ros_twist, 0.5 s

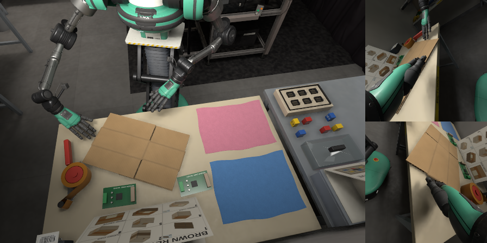R 464 -321 813, -5 -17 -98, 33 93 -18, 28, tips 56 104 74, 27 140 101, 4 153 102, -18 145 97, -39 121 88. L 287 96 863, 7 -5 -100, -71 70 -8, 28, tips 56 -104 74, 27 -144 97, 4 -151 106, -18 -145 98, -40 -121 88. Base. Camera 898 269 1711, -51 -7 -86, -14 99 0

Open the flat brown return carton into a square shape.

right_twist: {linear: {x: 0.000, y: 0.000, z: 0.000}, angular: {x: 0.00, y: 0.00, z: 0.00}}
right_gripper: {position: 0.028}
right_thumb: {thumb_x: 0.000, thumb_y: 0.000, thumb_z: 0.000}
right_index: {index_x: 0.000, index_y: 0.000, index_z: 0.000}
right_middle: {middle_x: 0.000, middle_y: 0.000, middle_z: 0.000}
right_ring: {ring_x: 0.000, ring_y: 0.000, ring_z: 0.000}
right_little: {little_x: 0.000, little_y: 0.000, little_z: 0.000}
left_twist: {linear: {x: -0.056, y: -0.143, z: -0.070}, angular: {x: -0.09, y: -0.09, z: 0.23}}
left_gripper: {position: 0.028}
left_thumb: {thumb_x: 0.000, thumb_y: 0.000, thumb_z: 0.000}
left_index: {index_x: 0.000, index_y: 0.000, index_z: 0.000}
left_middle: {middle_x: 0.000, middle_y: 0.000, middle_z: 0.000}
left_ring: {ring_x: 0.000, ring_y: 0.000, ring_z: 0.000}
left_little: {little_x: 0.000, little_y: 0.000, little_z: 0.000}
cmd_vel: {linear: {x: 0.000, y: 0.000}, angular: {z: 0.000}}
